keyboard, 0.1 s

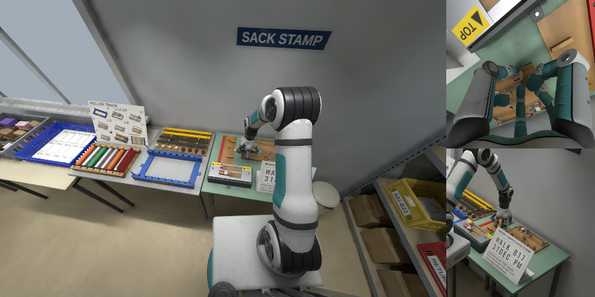R 152 769 575, 0 100 -2, 10 2 99, 29, tips 0 -27 147, 26 -9 109, 12 17 146, -12 17 147, -26 -8 108. Base. Camera 851, 0 78 62, 100 0 0

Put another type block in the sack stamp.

> d13 f6 w15 q1 x1
